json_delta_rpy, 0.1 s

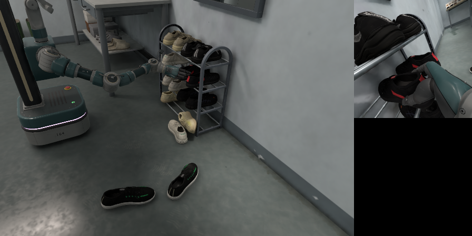R 850 -317 393, 92 3 -40, 10 -98 16, 76, tips 15 3 127, 21 91 128, 4 97 127, -13 97 123, -24 81 110. Base. Camera 50 -1608 1057, 41 71 -57, 87 -49 2

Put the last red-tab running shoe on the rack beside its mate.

{"arm": {"grip": 0.79, "thumb": {"thumb_x": 3.3, "thumb_y": 0.4, "thumb_z": 0.1}, "middle": {"middle_x": 0.0, "middle_y": -2.8, "middle_z": 0.3}, "ring": {"ring_x": -0.2, "ring_y": -2.9, "ring_z": 0.5}, "little": {"little_x": -1.2, "little_y": 0.7, "little_z": 0.1}}}
